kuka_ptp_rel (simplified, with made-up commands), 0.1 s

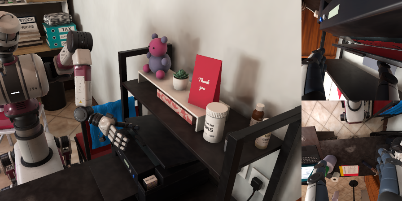R joints 158 15 75 70 -38 -111 -33, 460 -74 549, 0 0 -100, 0 100 0, 126, tips 0 -75 145, 23 74 147, 0 74 147, -23 74 147. L joints 146 12 7 116 -136 -67 74, 662 405 235, 71 65 -28, -70 71 -14, 126, tips 0 76 144, 23 -74 147, 0 -74 147, -23 -74 147. Torso joints 164. Camera 1443 74 892, -76 42 -50, 48 88 0

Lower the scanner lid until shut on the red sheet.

L: PTP_REL {A1 -0.93, A2 0.12, A3 0.22, A4 -0.33, A5 0.02, A6 0.01, A7 0.72}
